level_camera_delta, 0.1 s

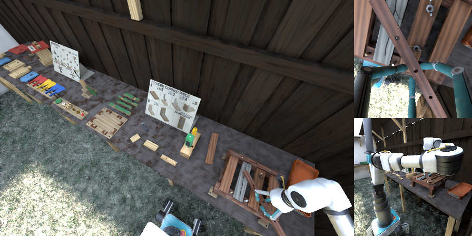R 406 800 57, 0 100 0, 77 1 -64, 28, tips 0 -19 198, 21 12 199, -17 7 197. Base. Camera 987, 0 82 57, 100 1 0

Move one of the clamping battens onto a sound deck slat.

R528500495500543500485t500503499i489493497m506500499 B500500500
